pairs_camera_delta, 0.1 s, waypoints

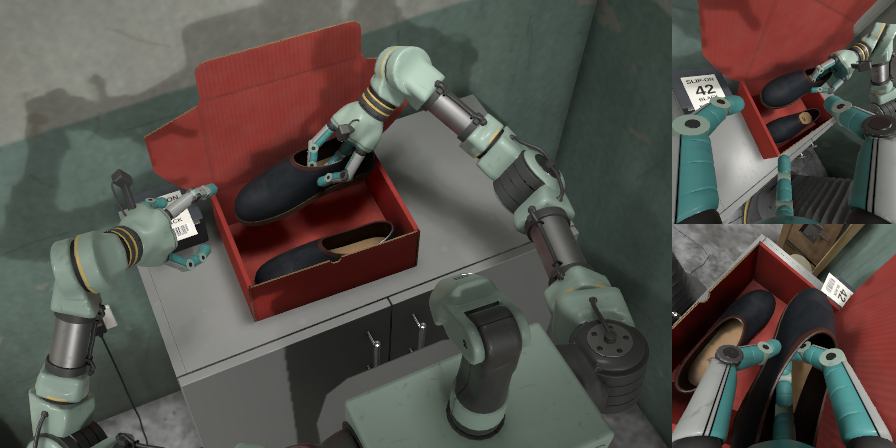R -28 -86 1498, -59 71 38, -48 -69 54, 2, tips 0 -12 145, 4 6 142, -6 4 142. L -226 -13 1320, 45 -29 85, 58 -63 -52, 100, tips 0 58 147, 50 -29 147, -50 -29 147. Base. Camera 1302, -2 -62 -79

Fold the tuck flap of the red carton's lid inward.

R: position x=-2 y=+49 z=+66 rotation rx=-0.1 ry=+0.8 rz=-0.7 grip=+11 thumb thumb_x=+0 thumb_y=+21 thumb_z=-13 index index_x=-18 index_y=-14 index_z=-16 middle middle_x=+21 middle_y=-13 middle_z=-17 | L: position x=-10 y=-59 z=+2 rotation rx=-10.3 ry=+8.5 rz=-16.5 grip=-1 thumb thumb_x=+0 thumb_y=-1 thumb_z=+0 index index_x=+0 index_y=+0 index_z=+0 middle middle_x=+0 middle_y=+0 middle_z=+0 | base forward=+0 left=+1 turn_left=+0.0
